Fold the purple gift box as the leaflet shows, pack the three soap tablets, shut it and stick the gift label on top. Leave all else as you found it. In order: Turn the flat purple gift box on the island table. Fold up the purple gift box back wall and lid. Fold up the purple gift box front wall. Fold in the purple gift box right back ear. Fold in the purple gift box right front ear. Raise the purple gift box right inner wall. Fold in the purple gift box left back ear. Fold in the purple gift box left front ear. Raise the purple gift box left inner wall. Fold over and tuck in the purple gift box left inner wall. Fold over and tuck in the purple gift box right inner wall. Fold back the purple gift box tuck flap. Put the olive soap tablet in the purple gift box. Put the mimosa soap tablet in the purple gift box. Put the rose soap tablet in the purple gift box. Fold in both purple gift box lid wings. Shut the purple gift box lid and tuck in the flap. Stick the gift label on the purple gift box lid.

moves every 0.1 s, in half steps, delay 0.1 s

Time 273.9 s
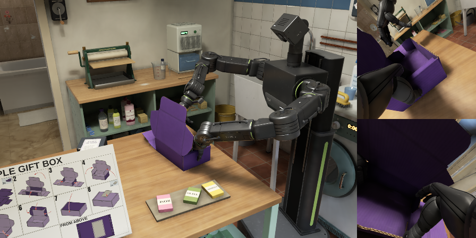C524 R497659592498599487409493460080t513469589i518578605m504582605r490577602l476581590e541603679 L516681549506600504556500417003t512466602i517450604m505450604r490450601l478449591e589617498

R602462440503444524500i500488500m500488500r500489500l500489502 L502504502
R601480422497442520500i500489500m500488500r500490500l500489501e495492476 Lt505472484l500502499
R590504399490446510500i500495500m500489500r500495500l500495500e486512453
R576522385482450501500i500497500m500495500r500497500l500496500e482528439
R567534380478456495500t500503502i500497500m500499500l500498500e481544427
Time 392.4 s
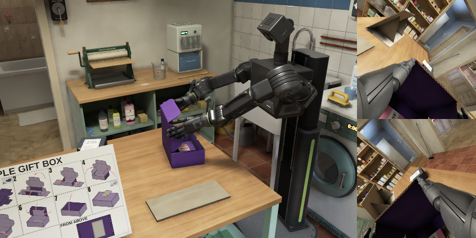C524 R491640588478518404409533527025t547587563i522621580m504629585r485623580l466605568e536645694 L498639562441518579572467562026t547413563i522378580m504371585r485376580l466396569e587580506

Rl501497504 Li500502502
Rl501497504 Li500502502r500504504l501502504
Rr501497503l501497504 Li500502502
Ll501502503
Ri500499502l500498502 Li500503503m500501501r500504505l501503503
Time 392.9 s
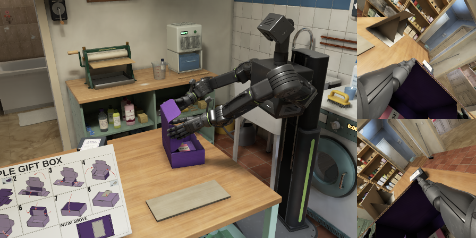C524 R492640589478519404410533527025t547587563i523620581m504629585r485623581l466604570e536645694 L498639562441519579572467562025t547413563i522379581m504371585r485378580l466396571e587580506

Rr500497503l501498503 Lm500500501l501503503
Rr500497504l501497503 Ll501502502
Ri500499501
Rr500496504 Lm500502502
Rr500497503l501497504 Lm500503503
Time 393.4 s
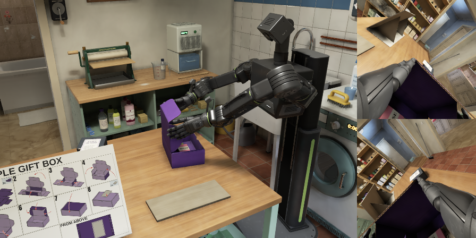C524 R491640589478519404410533528025t547587563i523621581m504629585r485622581l466603572e536645694 L498639562441519578572467562025t547413563i522380581m504370585r485378581l466397572e587580506

Rl501498503 Lm500502502
Rr501496504l501497504 Lm500499498
Rl501499502 Li500502503m500499498r500504505l501501501
Rl501499501
R504498496r500496505 Lr500504504l501500501
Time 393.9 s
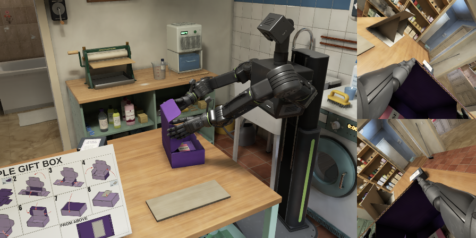C524 R491640589478519404410533528025t547587563i523621581m504629585r485622581l466602573e536645694 L498639562441519578572467562024t547413563i522380582m504371585r485378581l467397572e587580506

R516504499498496504500i500498501l501499501e510518500 L514502511502502504500i500501501m500500501
R534510503496496508500e524538505 L531510515500502510500m500500501
R548518508493496514500i499498502e538558507 L545518518499502514500l500501501e507540474
R556524508493496516500i499497502r500496504l500501499e550570508 L553524520499502518500r500504505e509560464
R554530506493496520500i499498502l500501498e554570508 L553528520499502520500r499505505e512578458
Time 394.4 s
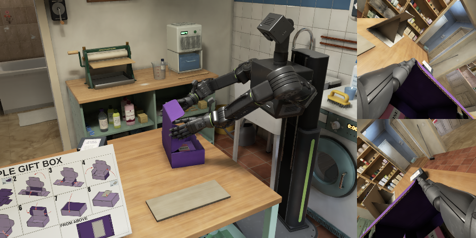C524 R496641590477516404408529527025t547587563i523620581m504629585r486622582l467601575e541652696 L502641563440517578573471562025t547413563i523380582m504371586r486378581l467397572e588584504

R552536504493498520500i500498502l500501498e560570506 L551534518499504522500i500500501e512590458
R550540504493498522500i500500501r498495505l500501498e566570506 L547538516499504522500r498505505e511596462
R548542506491496522500l500501498e570566509 L545542516499504524500i499500500m500499499r497505506e513600466
R546546506491494522500i499499502m500499501r497495505l500501497e576566509 L543544516499506524500i499500500l500500499e515602471
R542548506491494522500i499499502r497495505l499501497e582564507 L542546514499506524500t499499500i498501501m499499499r497505506l499500499e517602477
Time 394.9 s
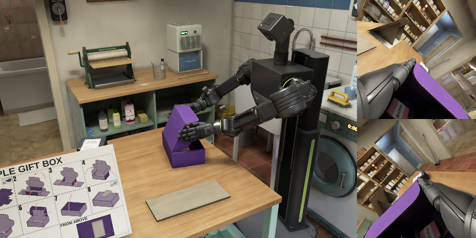C524 R505648592476510403405516526025t547587563i523619582m504630584r487622581l467602574e553665698 L511648565438510578576484563026t547413562i524379581m504370584r487378581l467398573e590601496

R532540503493494516500t499500500i499500501m499499502l499501496e566550502 L532536511499506518500i498500500m499502501r497504504l499500498e515578483
Ri498500500m498499502r497495505l499502496e542530500 Li497501501m499503503r497504504l499499497
Ri498500500m497498503 Lm499502502r497504504l499499497
R506506494t499500500i498499501r498495506l500500501 Lt501501500r498505504l500498496
Rt501500500i498498502m497497503 Li498500500
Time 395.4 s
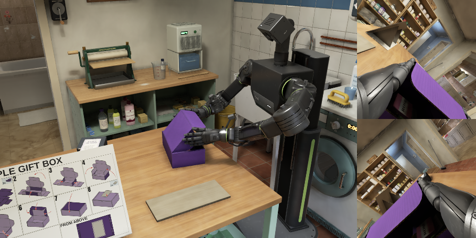C524 R509653593476505403403507524025t546588562i523621581m505630584r485621582l467603570e562671698 L516653566438505578578493562025t546412562i523379581m504370584r484378582l466399574e592610494

Rt502500500i498499500l500499501 Li498501501m499503503l500498497
Ri499499501r498496504 Lt501500500i498501500r500506506
R504506496504490502500i499499500r499496504 L504504504496510500500i498501501e510506494
R508514504522474509500i499499501 L510512498478524501500i498501499m500503503e539514481
R511522514537458517500i499499500m497497503l500501500 L516520495458540500500i498501500e563520472
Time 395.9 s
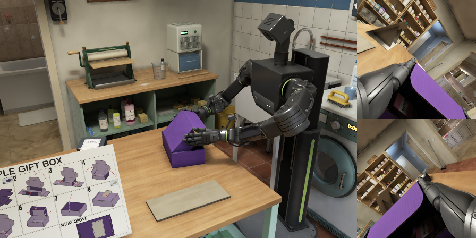C524 R510653593477505403403506524025t547587562i522621581m504630585r484621583l467603571e562670700 L516653566439506579579494561025t547413562i522379581m504370584r484379582l467398573e594611493

R513528523549448524500i499498501 L522526491444550502500i499501499m500503504r501505506e579524469
R513532525555446528500t500499501i500499500 L523530487438552504500i499502500e569518475
R509534526557448534500i501498501r500497503 L519532485432552507500t500501502i500501499m500503504r502503504e549508484
R505536524559450538500i502498501m499496504r501498502 L515534483430548511500t501502502i500500498m500504505r502502502e528496489
R501536522558452542500t500497505i502498500r501501499 L511536482427546515500t501503505i501501498m500505506r503502503
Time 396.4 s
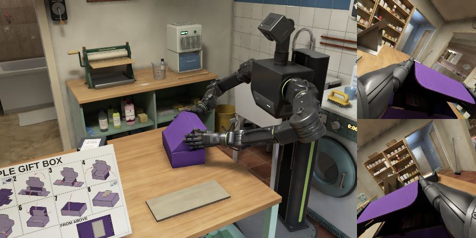C524 R512658598498532405401487497024t545589559i520622579m502630584r484619585l467604571e555653712 L520658563459531586591512539023t545410558i521379580m503369583r483381585l467398573e606614489

R499538520560454544500t500497506i503499500m501496505r501503497 L509536484425544517500t503505507i501502502r503502502
R499540516560456546500t500497507i504500498m502496505r501503496 L507540484423544517500t504506508i501501503m502505506r501498498
R497544514562460548500t506494509i502500499 L503544486421540519500t506507509r500499499
R491544518558466554500t506495505i500499502m502501499 L499542482423534525500t504503503i500501503m501502502r502499499
R489544520554472558500t503497503i499500502m501503497r501499501 L499542482427528531500t501500499i500500501r503499499e468462511
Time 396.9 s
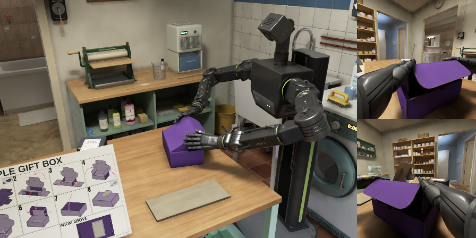C524 R512667603507565425414466463023t546587563i524621579m503625589r485621581l467603571e548636717 L522666558474566571594534503025t546414564i522380581m503373588r483381585l467398573e608612488

R487546520552476560500t502497502i499499502m501503497r500500501 L497544484429524533500t500498498m501500499r504498498e461466515
R489542516544482554500t501499501m500502498 L495540486437520532500r504498497e466472513
R492530510531488537500t499500501 L496528488455514520500m500497497r504499498l500498498
Rt500500501 L498514492r500498497
Rt498501500 L500504496490502504500r499498498
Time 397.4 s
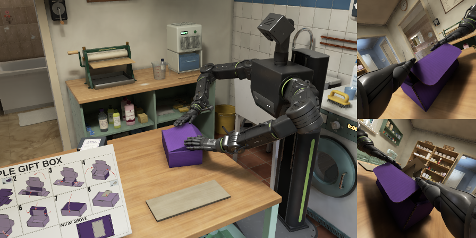C524 R509675607488585449437454438028t550584565i523620581m504629586r485622582l467603571e544630715 L521675554468585541584546471024t547413563i522379582m504373587r487380583l467397572e602606491

Rt498502499 Lr498499500l500499498
Rt497502499
Rt497502500
Rt496502500 Lr500500499l499499499
Rt496502500
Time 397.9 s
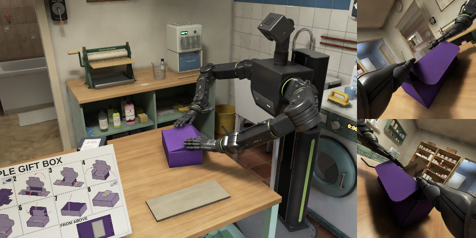C524 R508676607486586451439454436026t549586564i523620581m504629586r485622582l467603571e544630715 L521676553467586538583546468025t547413563i522379582m504371586r485378582l467397572e601605491

Rt497501500 Lr500499498
Rt497501500 Lr500499499l500499499e514522493
Rt498501500 Lr500498498e518532491
R502498500t498501499 L502498502502502500500e527542487
R498488504500506498500e500498498 L496486496506508496500r500498498e537560485
